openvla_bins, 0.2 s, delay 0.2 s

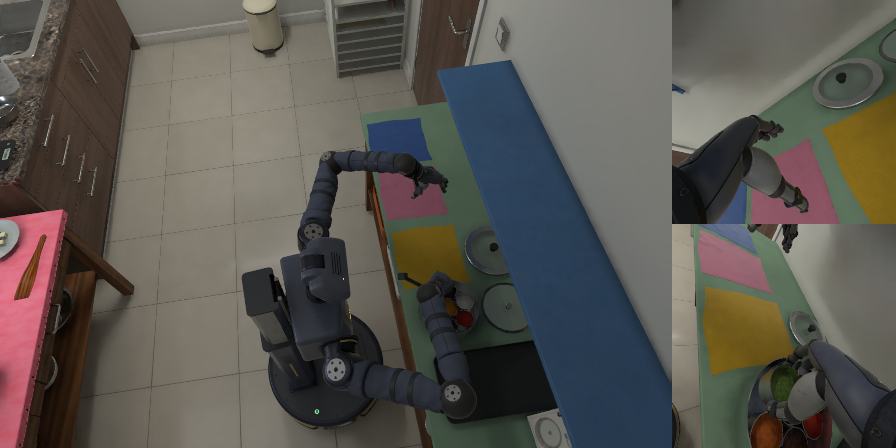R 336 227 1568, 6 50 86, 58 -72 38, 35, tips 15 13 124, 15 82 126, 6 45 63, -10 42 56, -22 42 51. L 347 -116 1696, 6 50 86, -97 23 -7, 96, tips 15 12 123, 21 -106 124, 4 -106 125, -13 -107 122, -28 -104 102. Base. Camera 2378, -6 -50 -86

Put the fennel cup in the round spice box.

128 130 131 128 128 128 53 128 128 128 128 128 128 128 128 128 128 128 128 128 128 128 128 128 128 128 128 128 255 128 128 128 128 128 128 128 128 128 128 128 128 128 128 128 128 128 128
